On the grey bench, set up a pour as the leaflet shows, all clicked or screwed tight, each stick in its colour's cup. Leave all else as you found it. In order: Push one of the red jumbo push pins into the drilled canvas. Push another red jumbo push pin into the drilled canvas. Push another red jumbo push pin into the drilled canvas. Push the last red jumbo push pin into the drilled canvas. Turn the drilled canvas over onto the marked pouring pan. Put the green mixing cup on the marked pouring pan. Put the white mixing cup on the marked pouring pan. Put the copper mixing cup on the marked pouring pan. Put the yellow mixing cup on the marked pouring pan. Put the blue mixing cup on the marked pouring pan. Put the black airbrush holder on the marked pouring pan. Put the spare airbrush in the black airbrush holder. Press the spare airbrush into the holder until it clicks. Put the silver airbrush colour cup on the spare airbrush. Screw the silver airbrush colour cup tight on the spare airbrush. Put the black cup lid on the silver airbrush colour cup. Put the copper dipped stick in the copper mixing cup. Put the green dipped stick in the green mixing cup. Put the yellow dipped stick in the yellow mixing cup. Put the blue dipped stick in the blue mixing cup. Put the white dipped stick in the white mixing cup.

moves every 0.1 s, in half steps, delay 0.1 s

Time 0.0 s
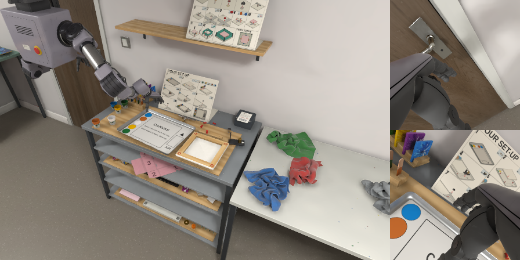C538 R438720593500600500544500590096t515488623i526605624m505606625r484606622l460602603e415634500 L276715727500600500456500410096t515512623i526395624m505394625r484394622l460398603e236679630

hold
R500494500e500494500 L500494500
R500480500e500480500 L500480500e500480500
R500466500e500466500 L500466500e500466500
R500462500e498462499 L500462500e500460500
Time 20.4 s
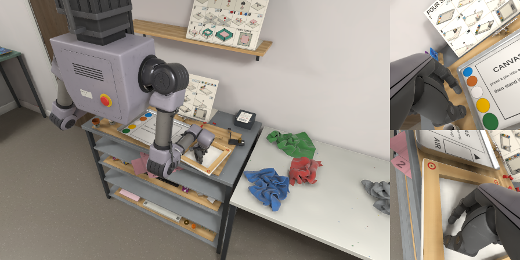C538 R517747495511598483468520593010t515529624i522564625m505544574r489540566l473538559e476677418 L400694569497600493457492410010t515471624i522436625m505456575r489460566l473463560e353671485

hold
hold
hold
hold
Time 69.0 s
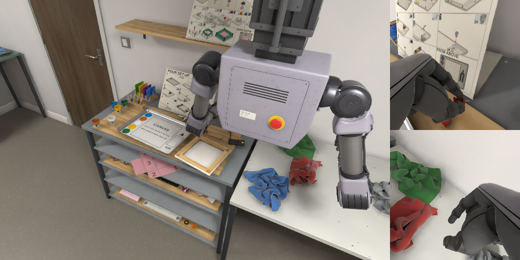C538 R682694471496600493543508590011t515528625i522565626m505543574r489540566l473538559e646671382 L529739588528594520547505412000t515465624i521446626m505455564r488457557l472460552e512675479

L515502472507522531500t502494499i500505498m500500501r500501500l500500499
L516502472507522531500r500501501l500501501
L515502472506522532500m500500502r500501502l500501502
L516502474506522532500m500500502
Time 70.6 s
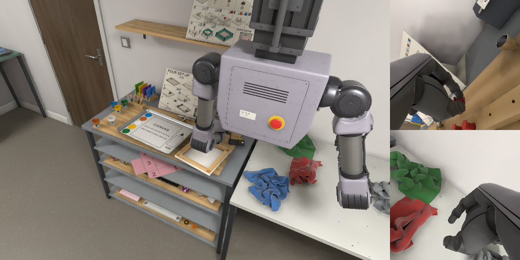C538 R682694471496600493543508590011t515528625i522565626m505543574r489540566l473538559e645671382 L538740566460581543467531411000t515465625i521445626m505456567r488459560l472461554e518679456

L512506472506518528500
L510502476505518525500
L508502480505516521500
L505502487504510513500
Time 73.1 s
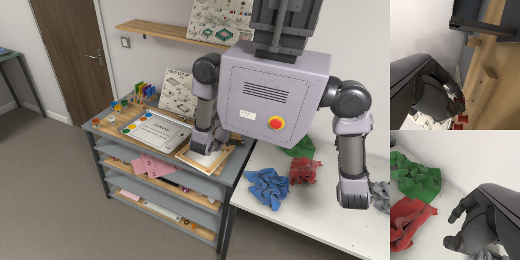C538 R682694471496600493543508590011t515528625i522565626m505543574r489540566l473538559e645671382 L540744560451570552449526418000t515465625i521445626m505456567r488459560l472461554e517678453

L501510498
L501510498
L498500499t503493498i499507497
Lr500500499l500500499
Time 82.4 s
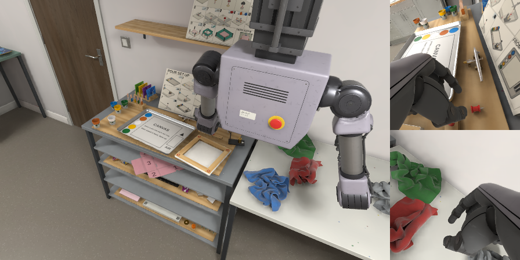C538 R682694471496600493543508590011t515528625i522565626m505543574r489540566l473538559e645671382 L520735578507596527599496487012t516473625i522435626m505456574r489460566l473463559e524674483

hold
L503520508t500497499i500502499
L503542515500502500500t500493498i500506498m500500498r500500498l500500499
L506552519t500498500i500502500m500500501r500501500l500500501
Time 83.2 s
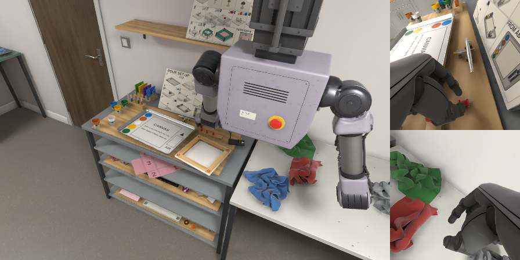C538 R682694471496600493543508590011t515528625i522565626m505543574r489540566l473538559e645672382 L521749582508596527599496485001t515465623i521442624m505456572r489460563l473463558e529669492

L502524501t500506502
hold
hold
hold
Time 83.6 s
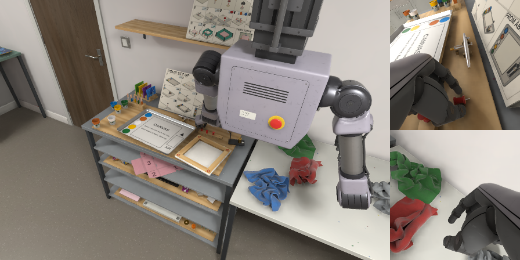C538 R682694471496600493543508590011t515528625i522565626m505543574r489540566l473538559e645671382 L521751583508596527599496485009t515470624i522436626m505456574r489460566l473463559e530668494

hold
hold
Lt501501500
Lt501499500i500501500
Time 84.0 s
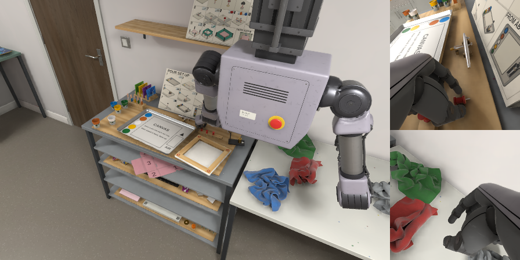C538 R682694471496600493543508590011t515528625i522565626m505543574r489540566l473538559e645671382 L521751583508596527599496485009t515470624i522436626m505456574r489460566l473463559e530668494

Lt501495500i500505500
Lt500495500i499506500
Lt500495500i499506500
L499506497t500494500i499506500
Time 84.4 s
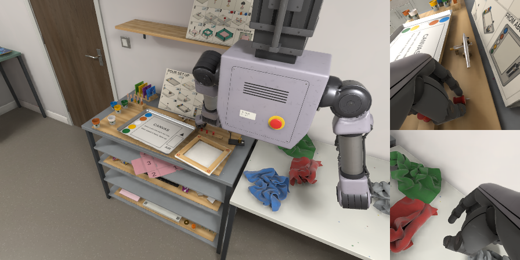C538 R682694471496600493543508590011t515528625i522565626m505543574r489540566l473538559e645671382 L521751583508596527599496485004t515468625i521442626m505456574r489460566l473463559e530668494

Lt500494500i499506500
L497506496t500493499i499507499
Lt501491499i500503499
Lt501493498i499505498
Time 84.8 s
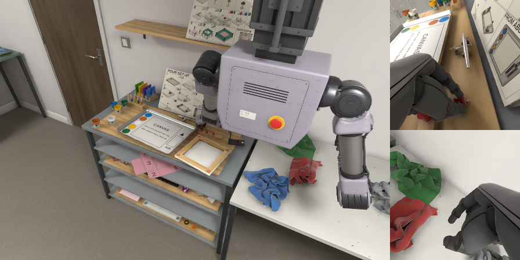C538 R682694471496600493543508590011t515528625i522565626m505543574r489540566l473538559e645671382 L521751583509596527599495485001t514467626i521446626m505456574r489460566l473463559e530668494

Lt502489497i499509497m500500498r500500498l500500499
Lt502485495i499513495m500500497r500500497l500500497
Lt502484495i499513495m500500497
Lt502484495m500500497r500500497
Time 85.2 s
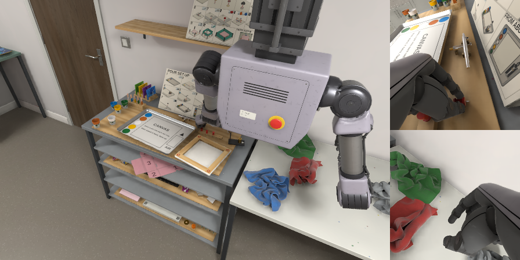C538 R682694471496600493543508590011t515528625i522565626m505543574r489540566l473538559e645671382 L521751583509596527599495485000t514466625i521448626m505456572r489460564l473463557e530668494

Lm500500497r500500497l500500498
Lm500500497l500500498
Lm500500497r500500497l500500498
Lm500500497l500499498
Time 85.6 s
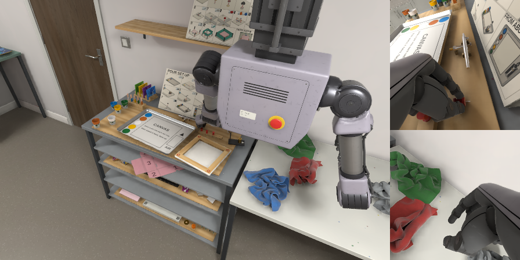C538 R682694471496600493543508590011t515528625i522565626m505543574r489540566l473538559e645671382 L521751583509596527599495485000t514466625i521448626m505456568r489460560l473463555e530668494

Lm500500497r500499497l500499498
hold
L497492496t503484495m500500497r500499498l500499498
L500472500500500500500
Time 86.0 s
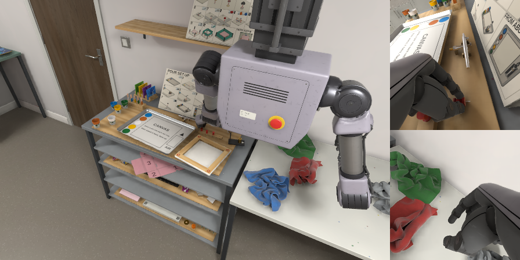C538 R682694471496600493543508590011t515528625i522565626m505543574r489540566l473538559e645671382 L521751583508596527599495486000t513465625i521448626m505456565r488459558l473462553e530668494

L504446502501504503500t504487496i499511496m500499498r500499499
L506430501500508504500t504490497i500507497r500498499l500499499
L509438491497514510500t504491498m500499501r500499501l500499500
L514452487495524518500t503490498i499509497l500500501
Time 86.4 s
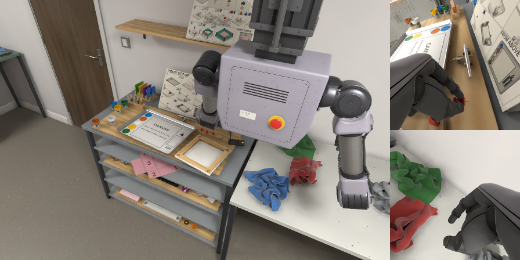C538 R682694471496600493543508590011t515528625i522565626m505543574r489540566l473538559e646671382 L522740583507596527598497482000t513464625i521446626m505455563r488458556l472461551e528671489

L520466483495530522500t503489497i499511496m500500501r500500501l500500501
L521474481496532525500t503488496i499512495r500500499
L520476483497532523500t503487496i499514495m500500499l500499499
L520480483497532523500t503488496i499512495
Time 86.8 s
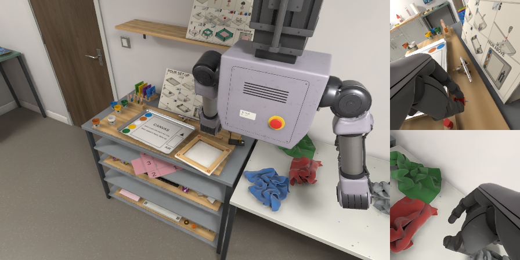C538 R682694471496600493543508590011t515528625i522565626m505543574r489540566l473538559e646671382 L525733579497597523592512462000t513464625i521447626m505455564r488458557l472460552e528674482

L520482483497532523500t503489497i499510496r500499499
L521488481495532522500t503490497r500499500
L521494481495530522500t503492498i499507498m500500502r500500501l500501501
L520498483496530525500m500501502r500501502l500501502
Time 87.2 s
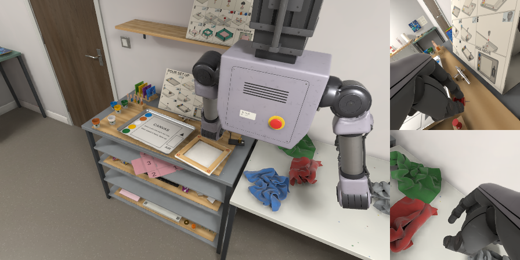C538 R682694471496600493543508590011t515528625i522565626m505543574r489540566l473538559e645671382 L529729575485596522576525440000t513465625i521446626m505455564r488457556l472460551e530676474

L520500483497532523500m500501503r500501502
L521502481497532523500t503492498i499508497r500501502
L519504481495532522500
L520504483495532522500
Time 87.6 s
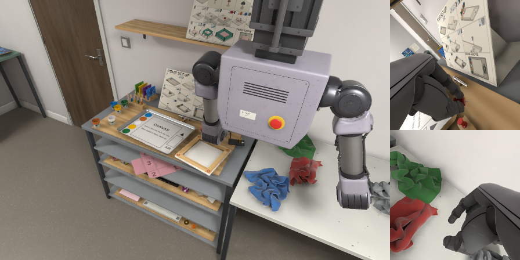C538 R682694471496600493543508590011t515528625i522565626m505543574r489540566l473538559e645671382 L533729572475594523558534426000t514465625i521447626m505456566r488458558l472461553e530677469

L518504482495532522500
L518502482497530523500
L519504481497532523500
L518504482497532523500
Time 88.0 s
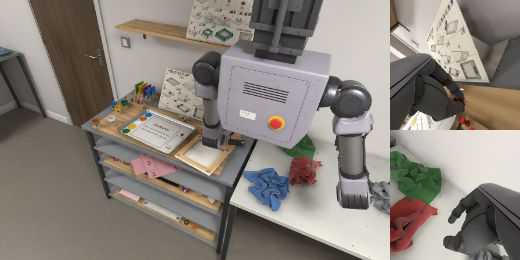C538 R682694471496600493543508590011t515528625i522565626m505543574r489540566l473538559e645671382 L537730569464589528531539413000t514465625i521446626m505456566r488458559l472461553e530678461

L517504480495532522500i499509497
L519504481495530522500i499508497
L519508481495532522500
L518512482497532523500
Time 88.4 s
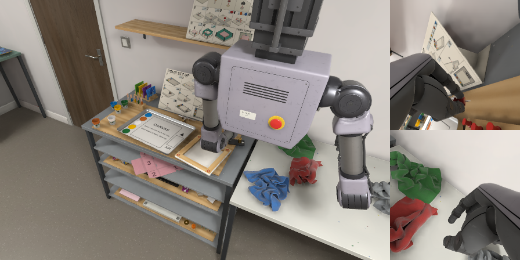C538 R682694471496600493543508590011t515528625i522565626m505543574r489540566l473538559e645671382 L540730565457584533508539408000t514465625i521447626m505456566r488458559l472461553e529678457

L516516481497532523500t502491497
L519522481495532522500
L517526480495532522500
L516528481495532522500
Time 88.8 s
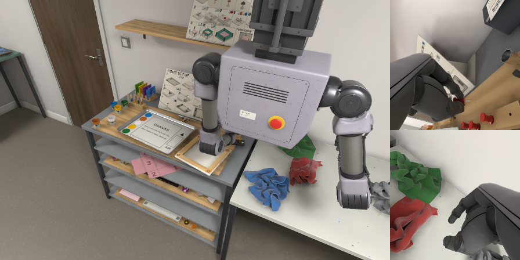C538 R682694471496600493543508590011t515528625i522565626m505543574r489540566l473538559e645671382 L544734562452578540481535409000t514465625i521446626m505456566r488458559l472461553e527678452

L516530481496530521500i499509497
L515528483497528519500t503492498i499508497
L514522487496524516500
L511520488496520516500
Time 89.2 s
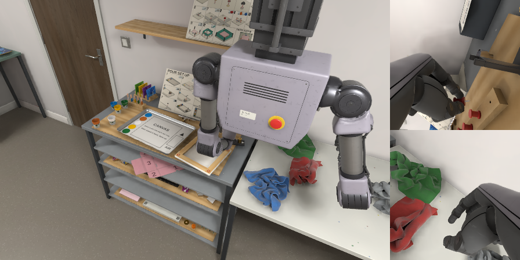C538 R682694471496600493543508590011t515528625i522565626m505543574r489540566l473538559e645671382 L547739558450572549457528414000t514465625i521446626m505456566r488458559l472461553e524678450

L509512491497514510500l500501501
L503506495
L500502500500502500500
hold
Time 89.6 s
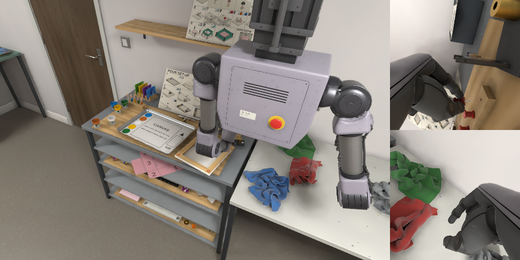C538 R682694471496600493543508590011t515528625i522565626m505543574r489540566l473538559e645671382 L548741557450569552449524418000t514465625i521446626m505456566r488458559l473461554e523678449

hold
hold
L500502500
L500504500
L501508498
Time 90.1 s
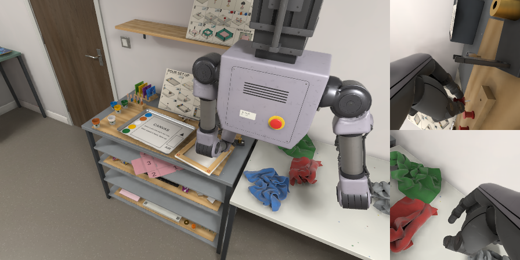C538 R682694471496600493543508590011t515528625i522565626m505543574r489540566l473538559e645671382 L548742557450569552449524418000t514465625i521446626m505456566r488458559l473461554e523678450

L503508499
L503508499
L502510501
L500510500
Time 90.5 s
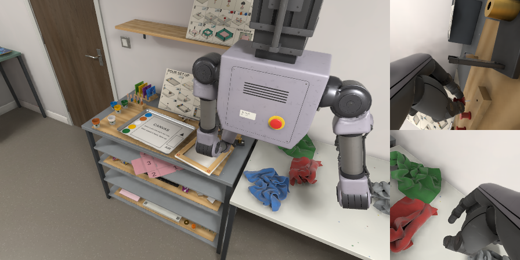C538 R682694471496600493543508590011t515528625i522565626m505543574r489540566l473538559e645671382 L549743557450569552449524418000t514465625i521446626m505456566r488458559l473461554e523678450

L502508501
L503508499
L504510497
L504508497
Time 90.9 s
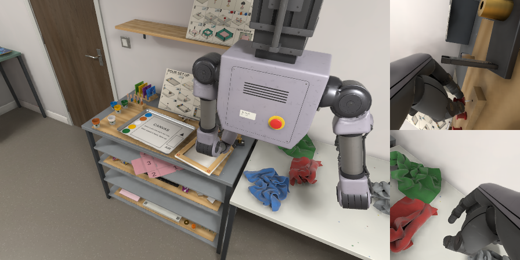C538 R682694471496600493543508590011t515528625i522565626m505543574r489540566l473538559e645671382 L549746557450569552449524418000t514465625i521446626m505456566r488458559l473461554e524679452

L504508497
L500500500t503491498i499509497
L498498499l500499499
Lm500500499
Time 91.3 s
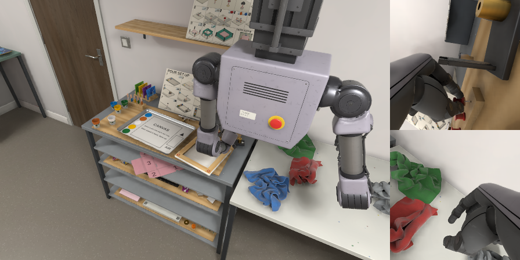C538 R682694471496600493543508590011t515528625i522565626m505543574r489540566l473538559e645671382 L549746557450569552449524418000t513465625i521447626m505456566r488458559l473461554e524678452

Lr500500499
hold
hold
L499496502t502492498i499508497
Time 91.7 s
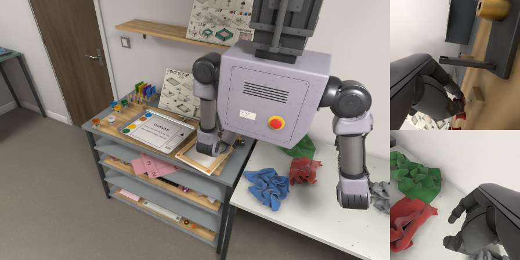C538 R682694471496600493543508590011t515528625i522565626m505543574r489540566l473538559e645671382 L549746557450569552449524418000t514465625i521446626m505456566r488458558l472461553e524679452

L499494502m500500501r500500501
L499494502
Lt503492498l500501501
hold
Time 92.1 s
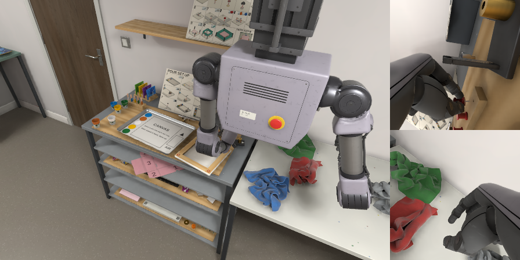C538 R682694471496600493543508590011t515528625i522565626m505543574r489540566l473538559e645671382 L549745557450569552449524418000t514465625i521447626m505456566r488458559l472461553e523679451

hold
L501500498
L501502494
L504504493
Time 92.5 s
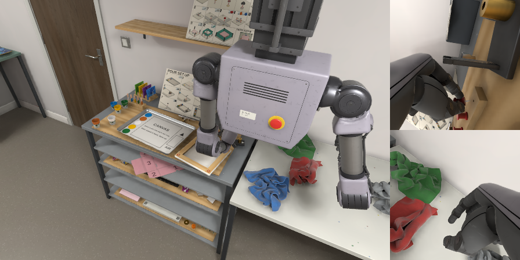C538 R682694471496600493543508590011t515528625i522565626m505543574r489540566l473538559e645671382 L549745557450569552449524418000t514465625i521447626m505456566r488458559l473461554e523679451

L503506495
L504506497
L504508497
L504506497500502500500
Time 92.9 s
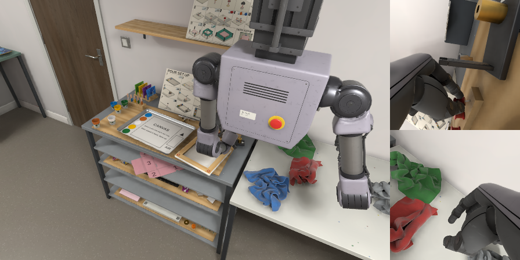C538 R682694471496600493543508590011t515528625i522565626m505543574r489540566l473538559e645671382 L550746556450569552449524418000t514465625i521447626m505456566r488458559l473461554e524678451

L501504498
hold
hold
hold
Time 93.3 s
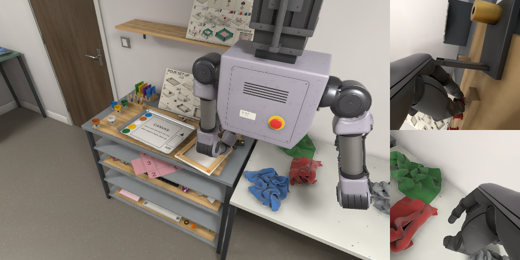C538 R682694471496600493543508590011t515528625i522565626m505543574r489540566l473538559e645671382 L550747555450569552448524418000t514465625i521447626m505456566r488458559l473461554e524678451

hold
hold
Rt500498500i500503501m500500502
Rt500489501i501513502m500501514
